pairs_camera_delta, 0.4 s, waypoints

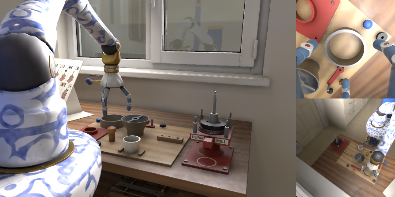R -146 40 1010, 0 98 22, 32 -21 92, 114, tips 0 -65 147, 56 33 147, -56 32 147. Camera 352, 0 -97 -23

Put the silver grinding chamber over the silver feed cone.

position x=-1 y=+39 z=+8 rotation rx=+0.5 ry=+0.0 rz=+0.0 grip=+1 thumb thumb_x=+0 thumb_y=+0 thumb_z=+0 index index_x=+0 index_y=+0 index_z=+0 middle middle_x=+0 middle_y=+0 middle_z=+0
